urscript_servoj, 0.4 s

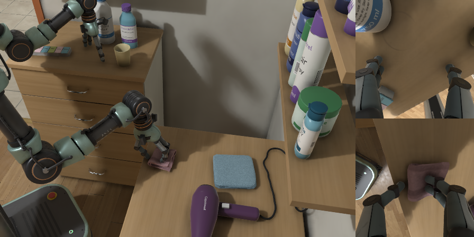R joints 4 17 100 8 -96 52, 469 -362 23, 13 -15 -98, 63 -75 20, 42, tips 0 -30 145, 12 29 147, -12 29 147. L joints 27 0 88 0 -115 90, 544 237 108, 0 0 -100, 0 -100 0, 126, tips 0 75 145, 12 -74 147, -12 -74 147. Torso joints 739. Camera 71 -1040 949, 43 59 -69, 81 -58 1
servoj([0.0725, 0.2989, 1.7478, 0.1426, -1.6805, 0.9006]) # right
rq_move(170) # right
set_thumb([0.000, -0.030, 0.145]) # right
set_index([0.012, 0.029, 0.147]) # right
set_middle([-0.012, 0.029, 0.147]) # right
servoj([0.4746, -0.0007, 1.5329, -0.0019, -2.0065, 1.5709]) # left
rq_move(0) # left
set_thumb([0.000, 0.075, 0.145]) # left
set_index([0.012, -0.074, 0.147]) # left
set_middle([-0.012, -0.074, 0.147]) # left
set_torso([0.739])

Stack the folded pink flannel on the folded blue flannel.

servoj([0.0709, 0.2964, 1.7448, 0.1387, -1.6768, 0.9085]) # right
rq_move(194) # right
set_thumb([0.000, -0.023, 0.145]) # right
set_index([0.012, 0.022, 0.147]) # right
set_middle([-0.012, 0.022, 0.147]) # right
servoj([0.4753, -0.0008, 1.5329, -0.0021, -2.0073, 1.5710]) # left
